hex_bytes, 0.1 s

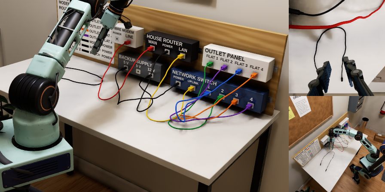R -185 538 1691, -42 90 6, -15 0 -99, 32. Base. Camera 1492, 2 41 91, 100 -4 0

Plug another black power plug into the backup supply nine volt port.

800800800800800800C4B7DA85D800
